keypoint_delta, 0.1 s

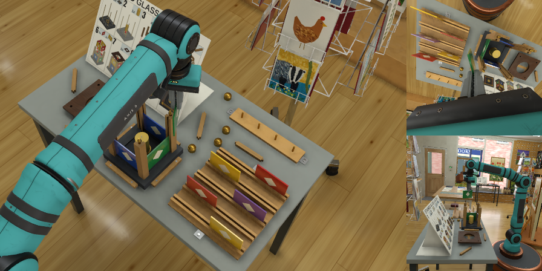R -29 874 687, 1 100 0, -99 1 12, 3. Camera 1172, 3 83 56, 100 -4 0

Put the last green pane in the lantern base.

R436480531493500497504500503
